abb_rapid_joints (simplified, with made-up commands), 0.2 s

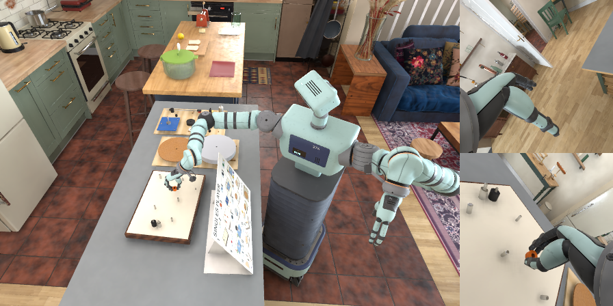R joints 56 78 -41 99 84 -107 118, 552 -443 94, 0 0 -100, 62 -78 0, 15, tips 13 25 105, 20 52 106, 5 55 105. L joints 114 89 -62 99 129 -118 87, 496 332 392, 0 0 -100, -98 -20 0, 81, tips 13 10 103, 18 -89 104, 3 -90 105. Torso joints 211. Base. Camera 1104 240 1089, -61 -41 -68, -57 82 1
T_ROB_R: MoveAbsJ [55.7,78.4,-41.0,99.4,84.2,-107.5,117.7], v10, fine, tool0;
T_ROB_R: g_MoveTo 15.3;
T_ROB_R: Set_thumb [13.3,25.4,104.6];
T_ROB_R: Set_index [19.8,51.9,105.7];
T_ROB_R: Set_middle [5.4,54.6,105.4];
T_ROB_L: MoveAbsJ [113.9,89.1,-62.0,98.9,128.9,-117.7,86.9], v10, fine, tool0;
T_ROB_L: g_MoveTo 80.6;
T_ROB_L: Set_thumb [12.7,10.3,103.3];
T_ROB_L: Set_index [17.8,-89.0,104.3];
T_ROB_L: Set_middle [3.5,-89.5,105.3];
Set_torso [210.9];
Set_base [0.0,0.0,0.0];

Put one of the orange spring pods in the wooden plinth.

T_ROB_R: MoveAbsJ [55.7,78.6,-41.0,99.7,84.3,-107.6,117.9], v100, fine, tool0;
T_ROB_R: g_MoveTo 0.2;
T_ROB_R: Set_thumb [13.8,32.0,102.7];
T_ROB_R: Set_index [19.6,50.0,104.8];
T_ROB_R: Set_middle [5.4,51.5,104.2];
T_ROB_L: MoveAbsJ [113.9,89.3,-62.0,99.0,128.9,-117.7,86.8], v60, fine, tool0;
Set_base [3.3,-3.3,1.6];
